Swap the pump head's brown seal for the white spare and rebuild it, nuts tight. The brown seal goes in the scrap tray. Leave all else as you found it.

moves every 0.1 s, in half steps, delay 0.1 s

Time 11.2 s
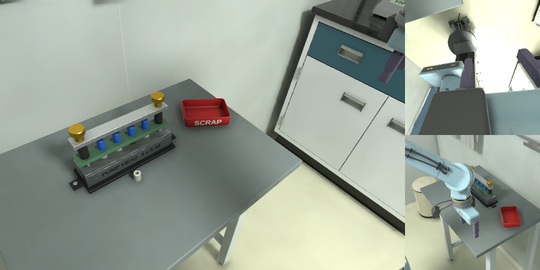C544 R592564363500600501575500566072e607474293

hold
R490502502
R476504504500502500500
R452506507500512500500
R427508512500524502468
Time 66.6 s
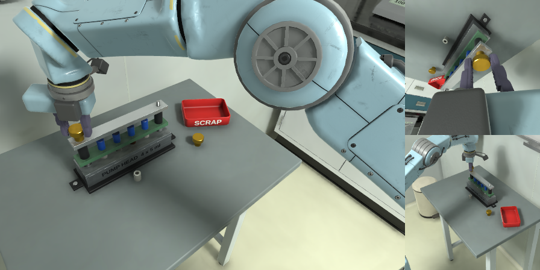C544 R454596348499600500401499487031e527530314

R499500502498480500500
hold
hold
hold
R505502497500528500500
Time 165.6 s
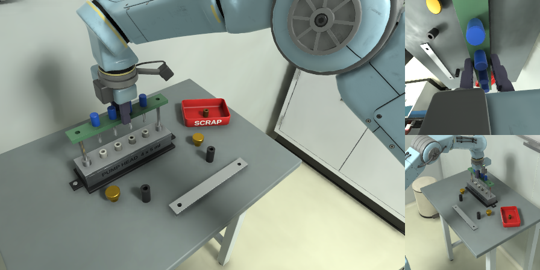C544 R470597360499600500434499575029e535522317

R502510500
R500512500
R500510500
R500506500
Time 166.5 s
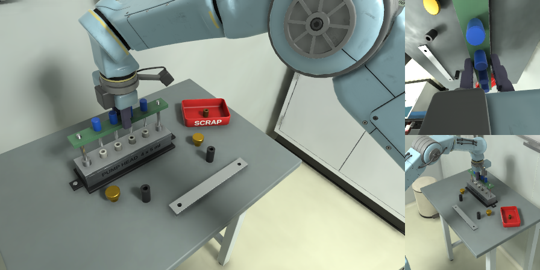C544 R470601360499600500434499575029e534523318

R500522500
R500526500
R500526500
R500526500
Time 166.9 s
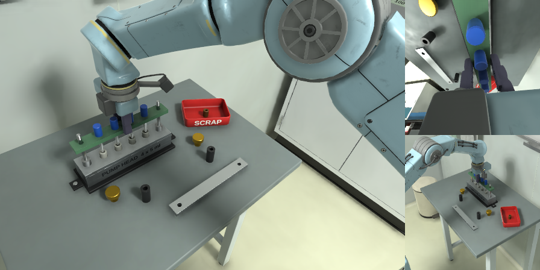C544 R470605360499600500434500575029e534525319

R500528500
R500528500
R500524500
R500520500500500500510
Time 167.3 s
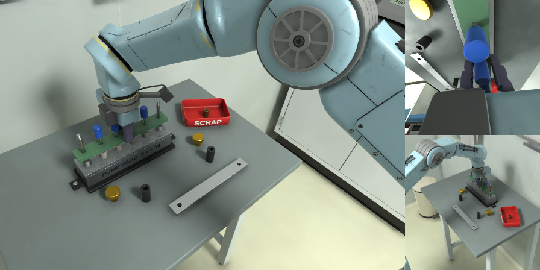C544 R470612360499600500434500575029e532528320

hold
R500506500
hold
hold
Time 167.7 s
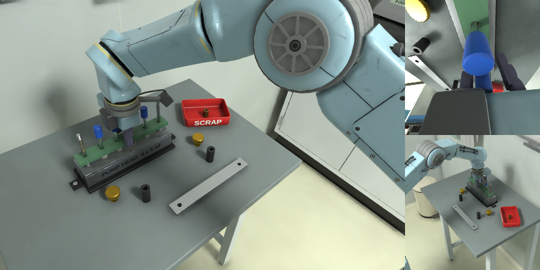C544 R470614360499600500434499575039e532529320

hold
R501496498
R503482497
R503460497
R501440498500506500500
R498420499500530500500
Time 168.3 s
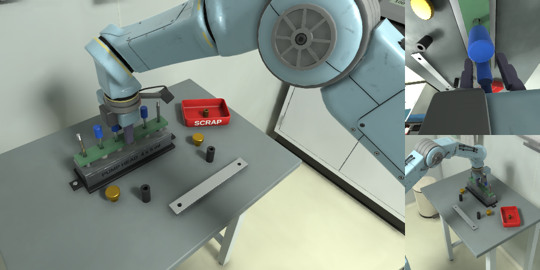C544 R470608360499600500435499576039e534524319

R493410498500556500485
R491414496500578500500
R486424495500590500500
R482438492500590500500
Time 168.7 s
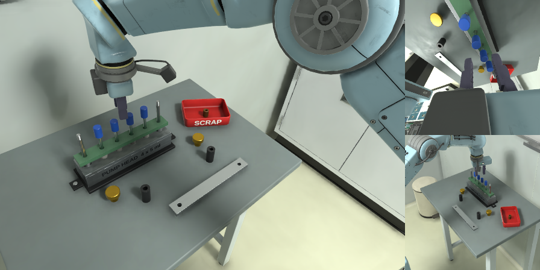C544 R469589359499600500476499597024e533518313

R477450491500582500500
R475468490500566498500
R474488488498554499500
R472516488500554500500
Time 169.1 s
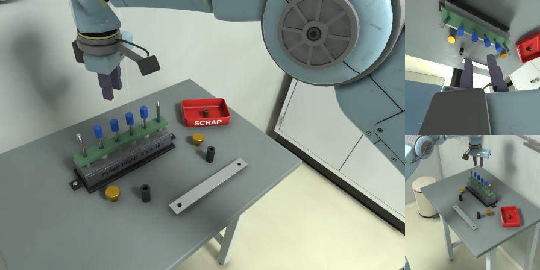C544 R464580357500600500532500595024e529521309

R473538490500560500500
R480556493500556500500
R488562495500548500500
R495552497500532500500
